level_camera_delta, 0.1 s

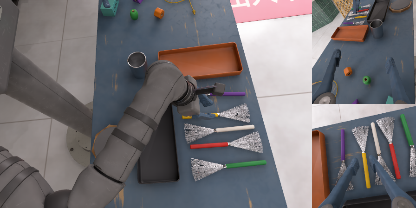R 101 614 218, 51 86 2, 4 0 -100, 28. L -187 520 650, 48 56 -68, -86 44 -25, 124. Camera 1484, -10 93 37, 99 11 0

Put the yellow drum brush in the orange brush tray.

R504529502 L500500500
